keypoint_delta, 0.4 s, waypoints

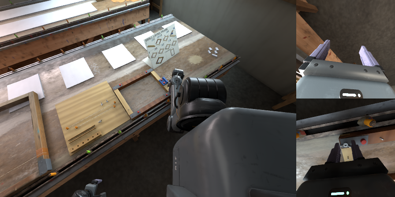R 208 807 541, 0 100 -1, -82 -1 -57, 36. L -316 870 -157, 0 100 0, -12 0 -99, 94. Base. Head -83 60. Camera 1654, 0 87 50, 100 0 0

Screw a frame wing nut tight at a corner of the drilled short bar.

R500500499460500489541500514 L500500500
